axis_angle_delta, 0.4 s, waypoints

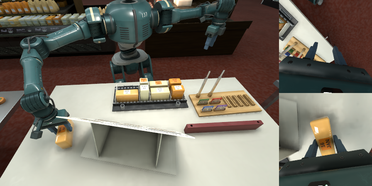R 496 -473 61, 0 0 -100, -5 -100 0, 49. L 301 420 231, 0 1 -100, -36 93 1, 49. Base. Camera 868 -210 595, -66 20 -73, 31 95 -2

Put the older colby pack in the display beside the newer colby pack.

right position: 0.0 0.0 0.6; rotation: 0.34 -0.64 -0.68 0.1; gripper: 4.1
base: 0.0 0.0 0.0
